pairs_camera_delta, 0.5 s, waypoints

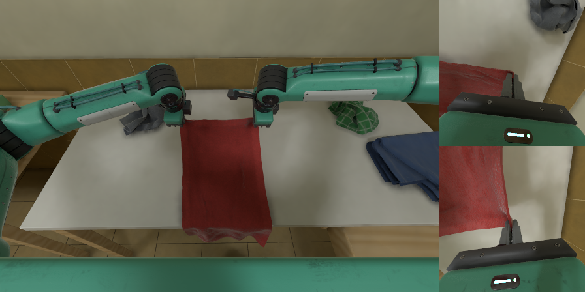R 125 -88 656, 0 27 96, -1 -96 27, 3. L -127 -89 655, 1 27 96, 4 -96 27, 3. Base. Head 0 52. Camera 1436, 0 -62 -79

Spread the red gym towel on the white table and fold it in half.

R: position x=+0 y=-9 z=+56 rotation rx=-1.8 ry=+0.0 rz=+0.0 grip=+1 | L: position x=+0 y=-9 z=+55 rotation rx=-2.3 ry=+0.0 rz=+0.1 grip=+1 | base forward=+0 left=+0 turn_left=+0.0
